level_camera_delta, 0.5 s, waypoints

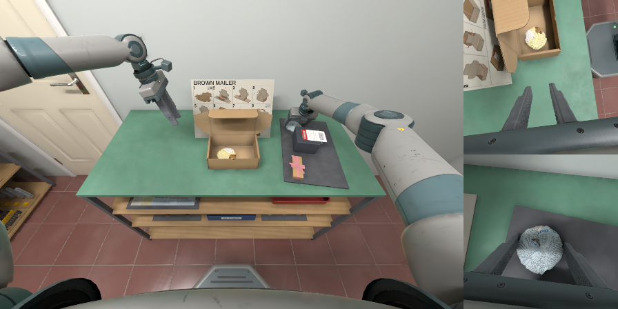R 365 641 756, 3 91 42, 100 0 -7, 93. L -226 424 541, 26 97 0, 0 0 -100, 36. Base. Head 0 50. Camera 665, 0 77 64, 100 0 0

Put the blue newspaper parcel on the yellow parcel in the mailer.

R500426497500500500495 L500500500 B500500500
